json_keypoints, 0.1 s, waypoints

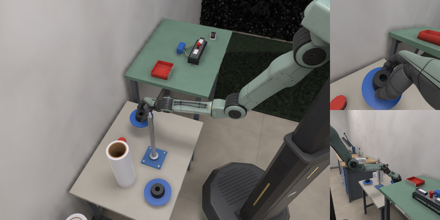R 560 494 137, 11 49 -87, 98 -20 1, 63, tips 20 10 149, 31 91 150, 8 93 150, -14 51 67. Base. Camera -367 730 1300, 59 -25 -77, -40 -91 -2
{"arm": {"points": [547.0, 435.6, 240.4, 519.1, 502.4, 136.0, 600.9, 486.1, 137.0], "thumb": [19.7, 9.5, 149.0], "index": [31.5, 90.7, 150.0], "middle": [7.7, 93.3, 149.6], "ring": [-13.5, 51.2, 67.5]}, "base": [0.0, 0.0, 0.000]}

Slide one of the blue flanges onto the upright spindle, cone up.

{"arm": {"points": [545.3, 437.1, 252.3, 524.3, 502.5, 148.0, 592.2, 488.9, 148.8], "thumb": [22.4, 49.8, 141.9], "index": [29.0, 69.4, 145.1], "middle": [7.8, 74.0, 144.6], "ring": [-13.5, 51.2, 67.4]}, "base": [-1.3, 0.0, 0.000]}
